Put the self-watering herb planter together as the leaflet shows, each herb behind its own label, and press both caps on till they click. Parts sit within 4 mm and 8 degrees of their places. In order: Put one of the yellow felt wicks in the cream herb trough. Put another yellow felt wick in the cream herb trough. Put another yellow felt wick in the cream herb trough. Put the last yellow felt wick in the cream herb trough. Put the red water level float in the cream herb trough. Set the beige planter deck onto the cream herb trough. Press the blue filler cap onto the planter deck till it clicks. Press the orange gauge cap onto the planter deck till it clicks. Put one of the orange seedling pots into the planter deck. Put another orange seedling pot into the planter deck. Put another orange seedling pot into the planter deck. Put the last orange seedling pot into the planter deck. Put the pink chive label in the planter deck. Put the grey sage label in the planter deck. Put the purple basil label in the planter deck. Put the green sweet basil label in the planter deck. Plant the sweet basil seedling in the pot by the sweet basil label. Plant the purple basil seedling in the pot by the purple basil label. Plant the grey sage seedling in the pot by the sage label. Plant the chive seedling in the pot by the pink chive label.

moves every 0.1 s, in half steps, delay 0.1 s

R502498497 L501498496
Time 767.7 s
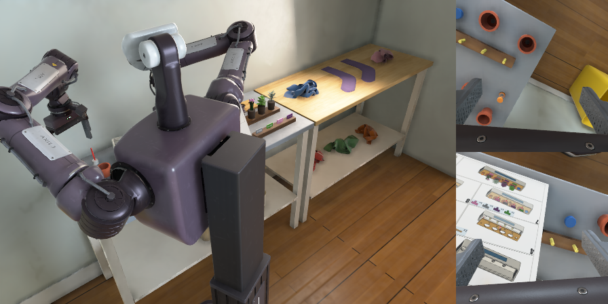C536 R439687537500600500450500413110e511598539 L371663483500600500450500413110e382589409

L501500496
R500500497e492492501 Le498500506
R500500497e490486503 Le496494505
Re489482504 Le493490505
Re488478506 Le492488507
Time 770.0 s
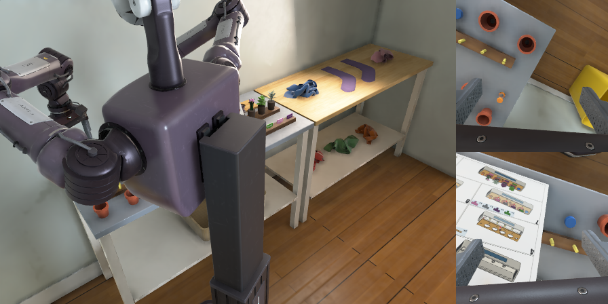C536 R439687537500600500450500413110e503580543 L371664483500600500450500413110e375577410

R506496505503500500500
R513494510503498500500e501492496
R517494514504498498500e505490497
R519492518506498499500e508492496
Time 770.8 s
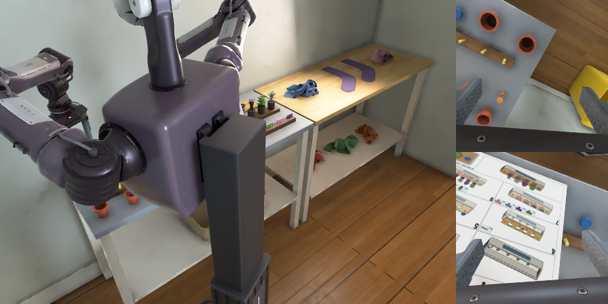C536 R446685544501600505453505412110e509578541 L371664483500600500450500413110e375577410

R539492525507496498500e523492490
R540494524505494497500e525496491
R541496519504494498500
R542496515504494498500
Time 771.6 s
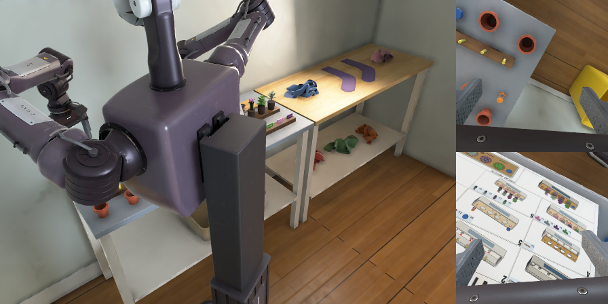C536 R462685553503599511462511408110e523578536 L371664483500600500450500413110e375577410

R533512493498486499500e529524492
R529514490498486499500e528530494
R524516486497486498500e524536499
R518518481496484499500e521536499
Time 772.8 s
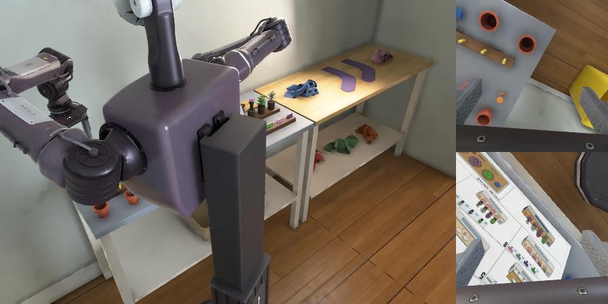C536 R472696543501600503502503400110e537594532 L371664483500600500450500413110e375577410

R495512478497482500500e495520506
R495510481497484500500e495518506
R495506483497486500500e499516504
R497504485499486502500e498516503
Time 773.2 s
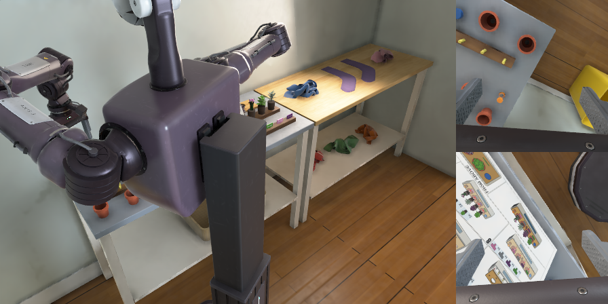C536 R470699539500600501515501401110e537598533 L371663483500600500450500413110e376577410

R496504486500488500500
R497504488500492500500
R499502492500494500500
R499500494500496500500
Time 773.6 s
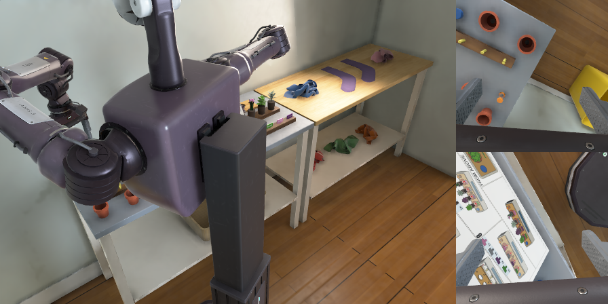C536 R469700537500600500523500403110e537600533 L371664483500600500450500413110e375577410

hold
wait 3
R501498496
R502496494
hold
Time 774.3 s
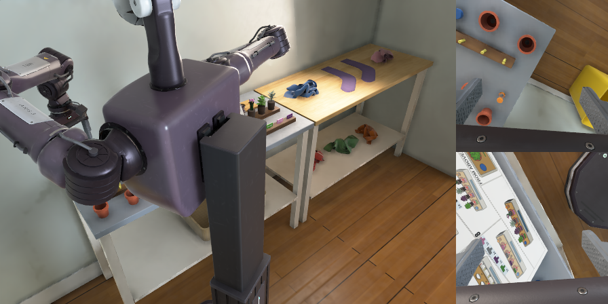C536 R469700537500600500524500403110e536601533 L371664483500600500450500413110e376577410

hold
hold
B501499498
B503496492
B506492482
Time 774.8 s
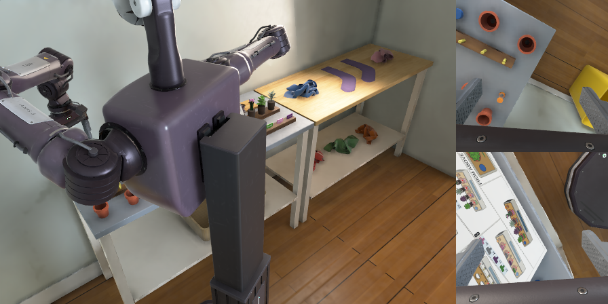C536 R470700537500600500524500403110e537600533 L371663483500600500450500413110e375577410

B509487471
B512482461
B515478452
B518475444
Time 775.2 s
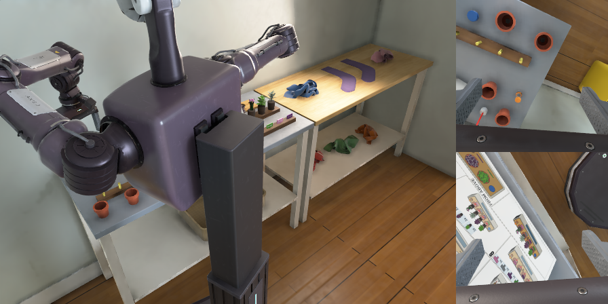C536 R479700543500600501516500401110e546600535 L376664498500600500443500418110e375577426

B520472437
B521469432
B522466427
B523465424
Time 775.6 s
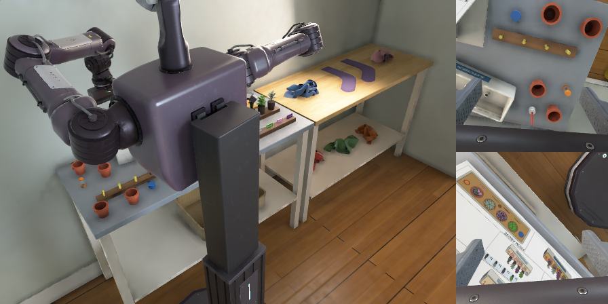C536 R502700557500600500497500400110e567600535 L393664532500600500429500430110e378577460

B524464422
B524464421
R499498496500498500500 B523464422
B522465425
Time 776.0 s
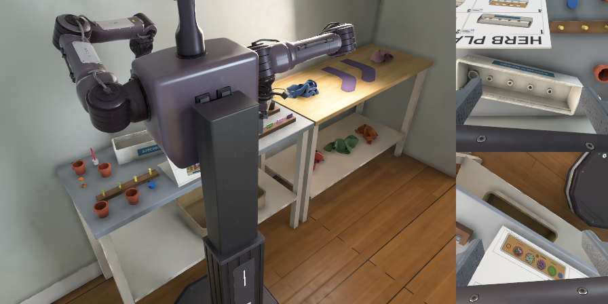C536 R535700566500600500473500404110e592600530 L423664568500600500414500449110e391577502

R499498494500500500500 B522467428
B521470433
B519473440
B516476447
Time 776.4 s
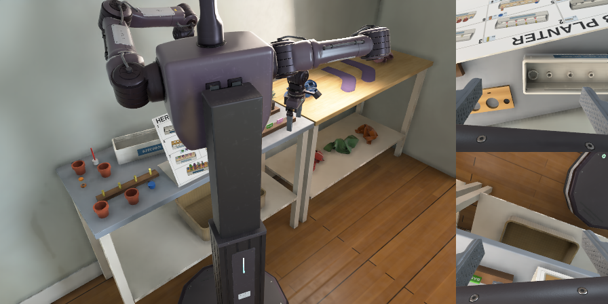C536 R567700567500600500453500412110e614600520 L458664594500600500405500469110e412577537

B514480455
B511484465
R497496496 B508488475
B505493484
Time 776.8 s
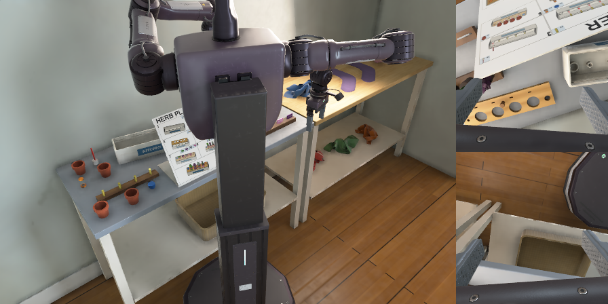C536 R587700565500600500441500419110e627600511 L483664606500600500401500483110e429577556

hold
hold
hold
hold
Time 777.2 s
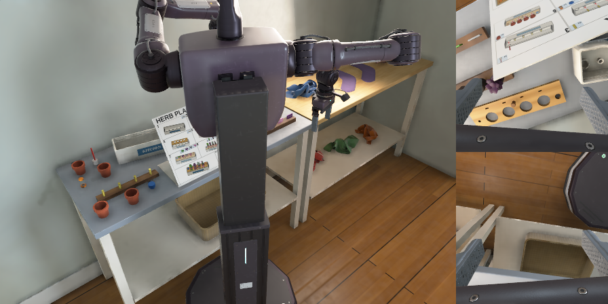C536 R591700564500600500439500421110e630600509 L488663608500600500401500486110e433577560

hold
R502500500 L499500496500500500460
L484504485500502500460
L464508472500504500460
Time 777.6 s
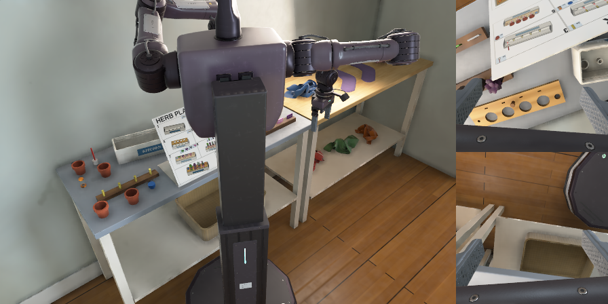C536 R591700564500600500439500421110e629601509 L488664608500600500401500486110e433577560

L441514453500510500460
L425518438500520500460
L413522429500526500460e409498464
L407524422500530500460e404498453
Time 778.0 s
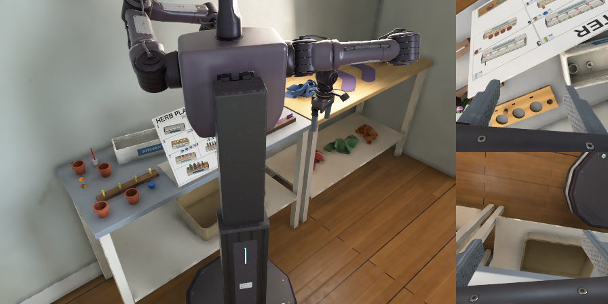C536 R590700564500600500439500421110e630601509 L476667599500600500400500494063e419578556

L404524416500532500473e404502443
L402522417500532500500e410506435
L402526419498532500500e413512429
L402530419498532500500e420522425
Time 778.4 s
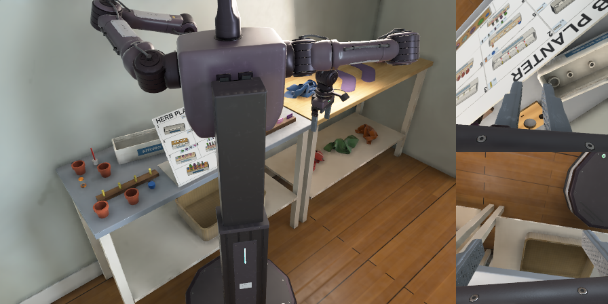C536 R591700564500600500439500421110e629601509 L455672582500600501402500518022e397578543

L402528419500532500500e423524412
L400526417500532500500e426530397
L400524417498530500500e433540386
L402524417499530502500
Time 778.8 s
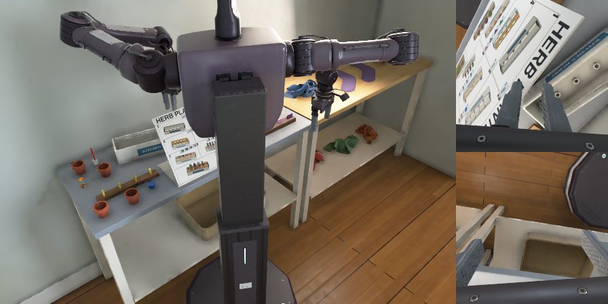C536 R591700564500600500439500421110e629600509 L434679565500600501409500542022e378583522

L405532420500532502500
L409544423500532500500
L414558426500528500500
L415574428499526502500e509566383
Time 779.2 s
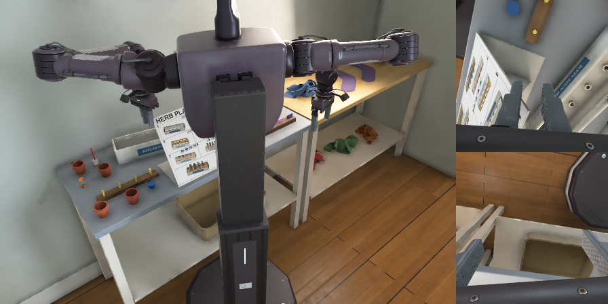C536 R590700564500600500439500421110e629601509 L413686547501600501422501562022e368600491

L415576430499526502500e518524397
L413574430499526504500e521494415
L414574432501526504500
L416572434500526502500
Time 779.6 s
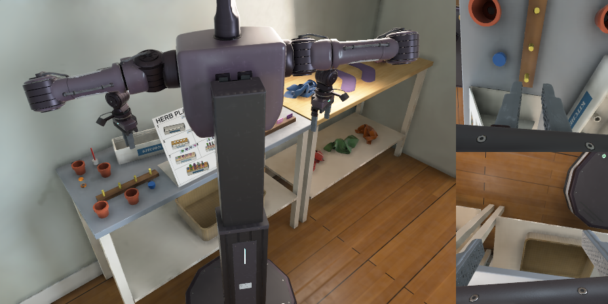C536 R590700564500600500439500421110e629600509 L395702532501600500436501577022e372608467

L418572433500526502500
L420572433500526500500
L428566439500522500500
L441556451502516501500
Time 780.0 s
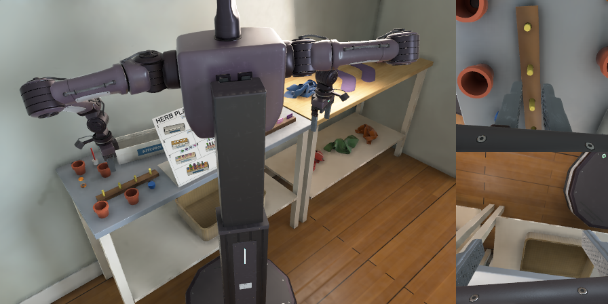C536 R590700564500600500439500421110e629601509 L377719518500600499452501588022e375606458

L459542465502510501500e492488516
L474530477e488486526
L489516488e492492518
hold
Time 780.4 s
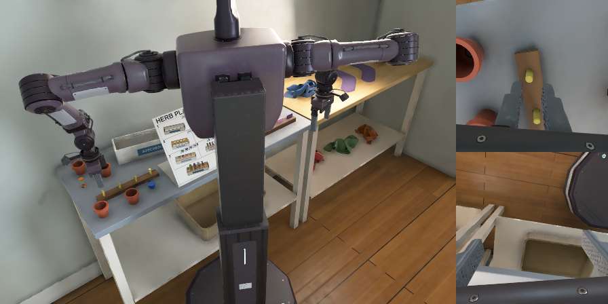C536 R590700564500600500439500421110e629601509 L367729510500600500460500592022e374603461

hold
hold
hold
hold
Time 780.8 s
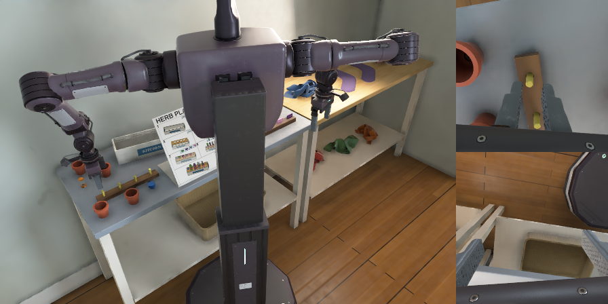C536 R590700564500600500439500421110e629601509 L366730509500600500460500591022e374603461

L501500498
hold
L501498498
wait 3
L505518497
L510536498e485504541
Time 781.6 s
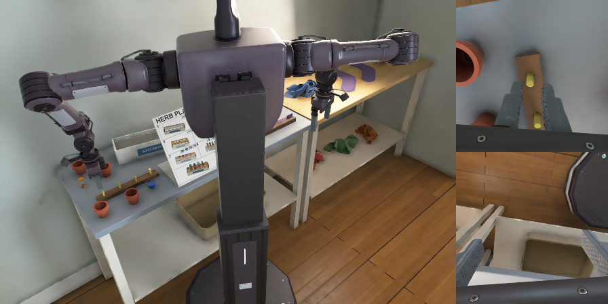C536 R590700564500600500439500421110e629601509 L366730509500600500460500591022e374603461

L508542498e481504550
L504538499e485508547
L501528498e490508535
L501516498e493506522
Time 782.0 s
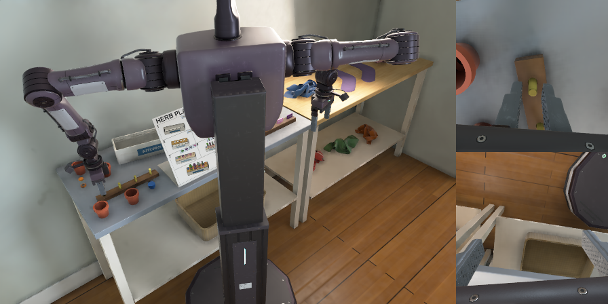C536 R590700564500600500439500421110e629600510 L368738509500600500460500591022e371604470

L501506498e497504511
hold
hold
hold
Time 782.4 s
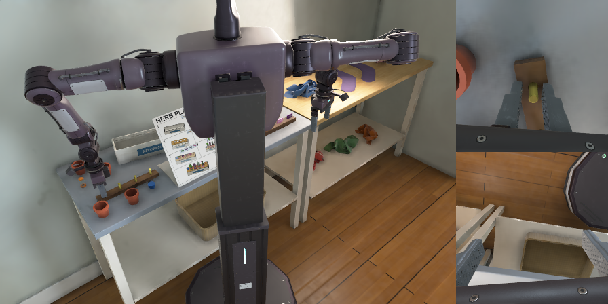C536 R590700564500600500439500421110e629600509 L368741509500600500460500591022e370605473

L500498500500500500485
hold
L501500498
L501500498
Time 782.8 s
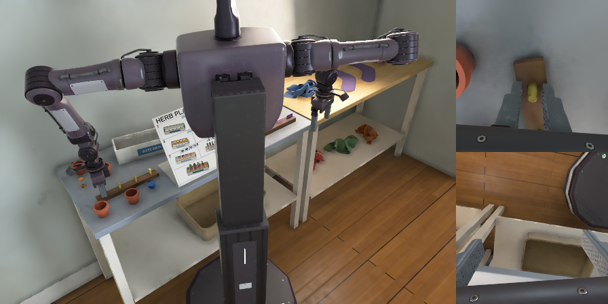C536 R590700564500600500439500421110e629600509 L368741509500600500460500591015e370605473

hold
hold
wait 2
L502480500
L503462505
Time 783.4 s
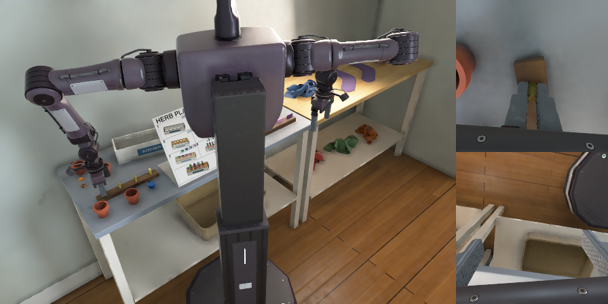C536 R590700564500600500439500421110e629600509 L368741509500600500460500591009e370605473

L507452529
L510452557
L513458587
L518466609
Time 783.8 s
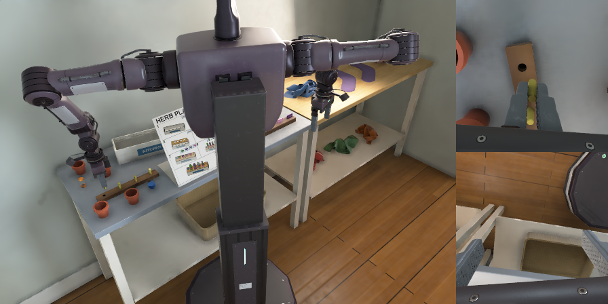C536 R590700563500600500439500421110e629600509 L369731516500600500459500591009e371603469

L520470617
L520470617
L520468615
L519468613
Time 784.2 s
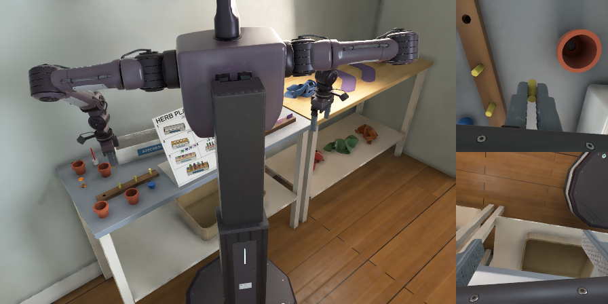C536 R590700564500600500439500421110e629601510 L373724541500600500460500591009e368607484

L520472615
L520480617
L520502615
L518524609
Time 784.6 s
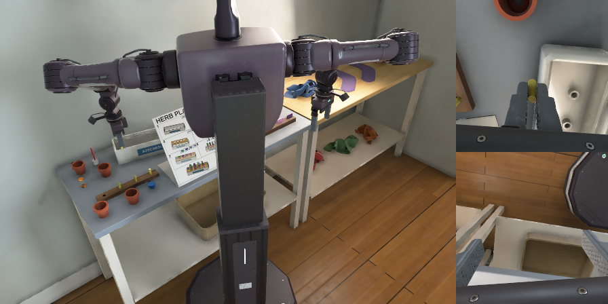C536 R590700564500600500439500421110e629600509 L377719567500600500460500591009e370611504

L515542587
L511550563
L504546532
L500536508
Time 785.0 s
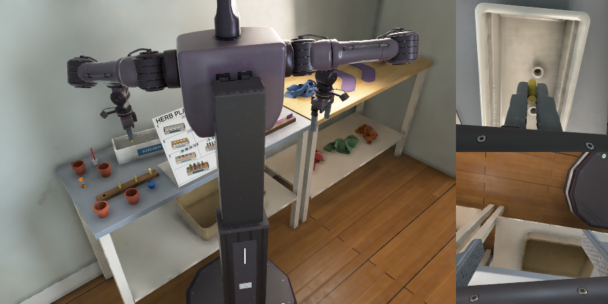C536 R590700564500600500439500421110e629600509 L381727587500600499459501591009e378618524

L500520498
hold
hold
hold
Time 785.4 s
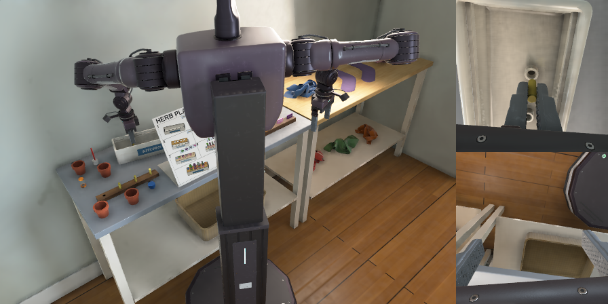C536 R590700564500600500439500421110e629600509 L381732588500600500460500591009e380621527

hold
hold
L497498497
hold
hold
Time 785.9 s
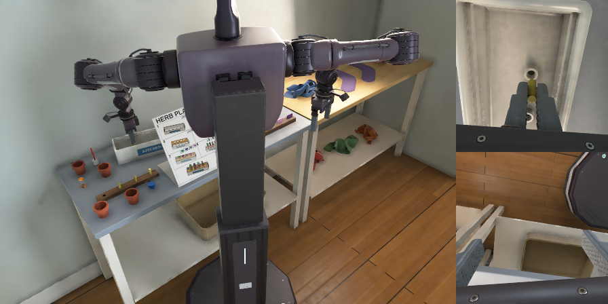C536 R590700564500600500439500421110e629600509 L381732588500600500460500591009e380621527

hold
L499512496
L499524494500500498500
L499528494e512510516
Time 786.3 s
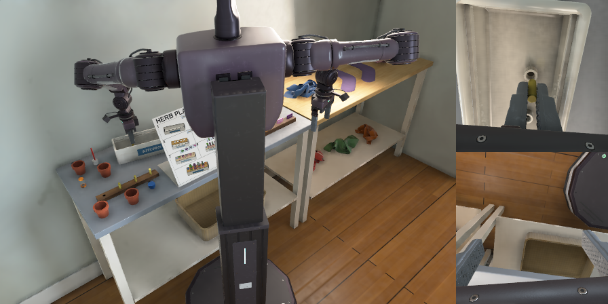C536 R590700564500600500439500421110e629600509 L381732588500600500459500591009e380621527

L500524498
L500518500
L501516496
L501508498
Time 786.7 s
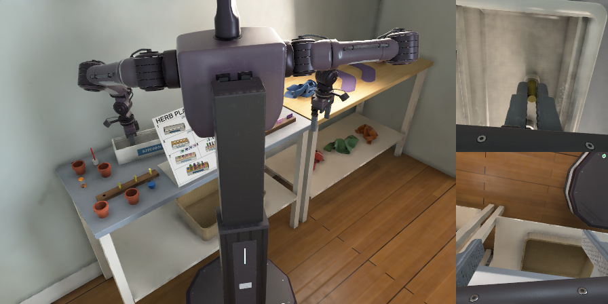C536 R590700564500600500439500421110e629600509 L380739588501600500460501591009e382623529

hold
hold
L500500498500500500513
hold
L500498498
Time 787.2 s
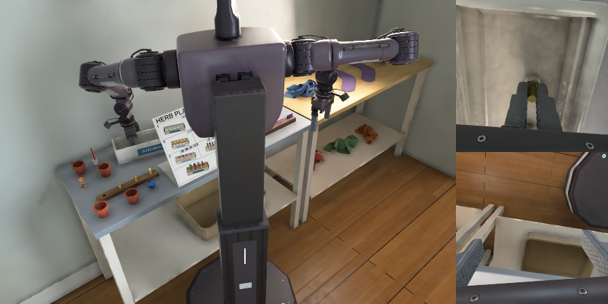C536 R590700564500600500439500421110e629600509 L380740588501600500459501591009e382624529

hold
hold
hold
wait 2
L501480498
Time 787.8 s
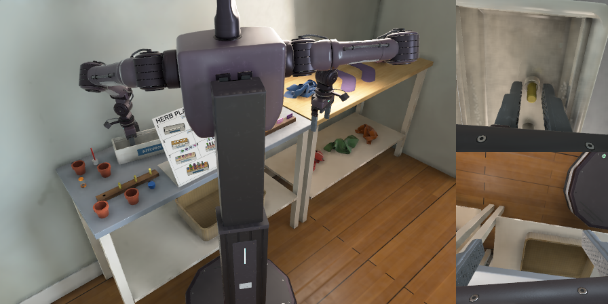C536 R590700564500600500439500421110e629600509 L380740588501600500459501591022e382624529

L500456498
L499432496
L499418486
L501436446
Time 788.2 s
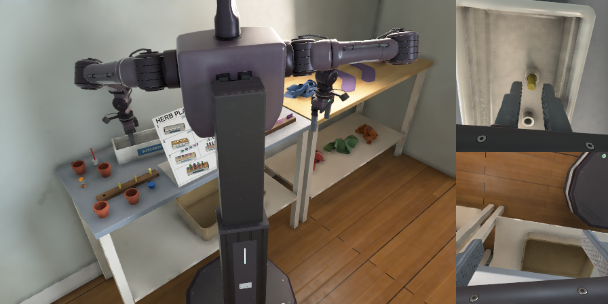C536 R590700564500600500439500421110e629600509 L380731588501600500459501591022e379619526

L501468403
L501492378
L502504372
L504512373500500500500
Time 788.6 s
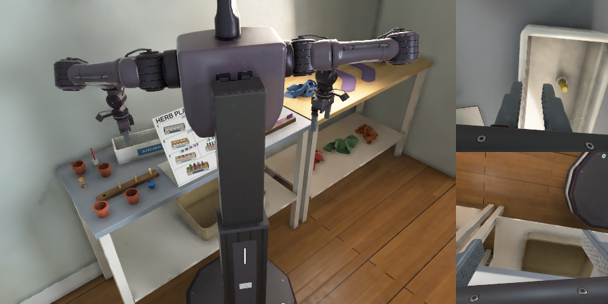C536 R590700564500600500439500421110e629600509 L380722570500600500459500591022e371613508

L505516375
L503516376
L503516378
L504514390
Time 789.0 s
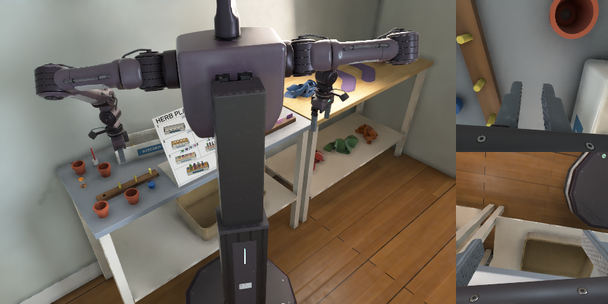C536 R590700564500600500439500421110e629600509 L381725542500600500459500591022e368608486

L503514409e509480442
Re502508500 L500514434e509490459
L502514458
L501508479
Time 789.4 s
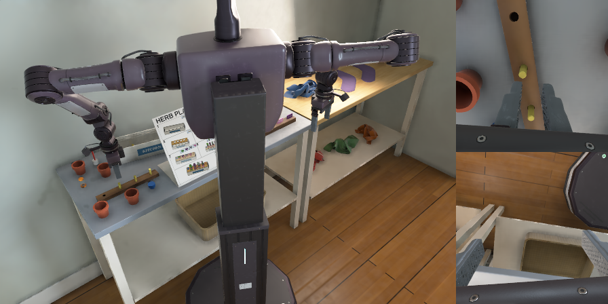C536 R590700563500600500439500421110e629601509 L381729522500600500459500591022e370604473

hold
hold
hold
L500516498
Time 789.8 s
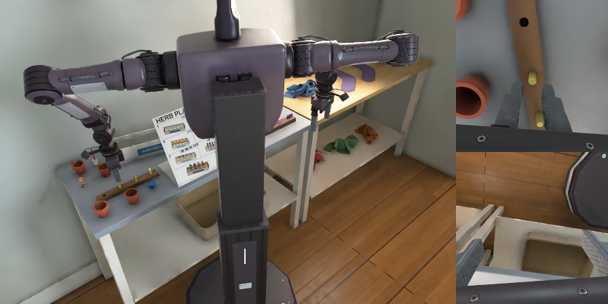C536 R590700564500600500439500421110e629601509 L381730520500600500459500591022e370603472

L501534498
L501542498
L500540500
L500528500
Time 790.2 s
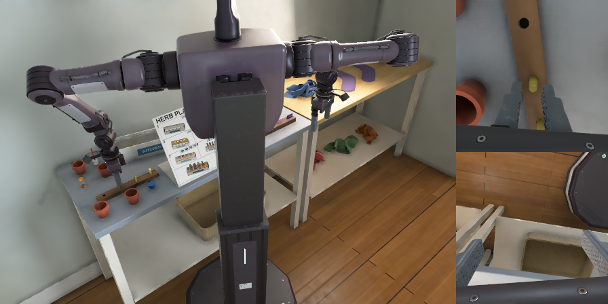C536 R590700564500600500439500421110e630601509 L381736520500600500459500591022e369606477

L501516498
L501506498
hold
hold
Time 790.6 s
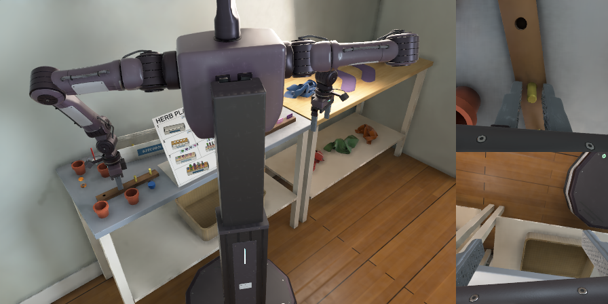C536 R590700564500600500439500421110e629601509 L381741520501600500459500591022e369608481

hold
L500500500500500502485
hold
hold
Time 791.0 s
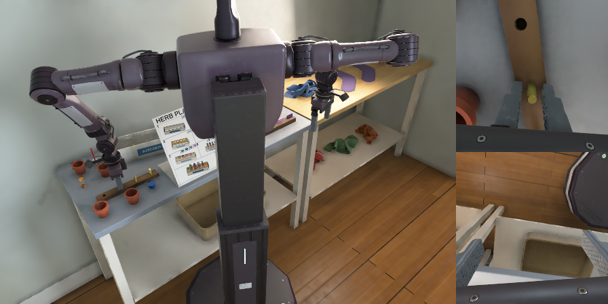C536 R590700564500600500439500421110e630601509 L381741520500600500459500591022e369608481

hold
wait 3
L501498498500500500497
hold
hold
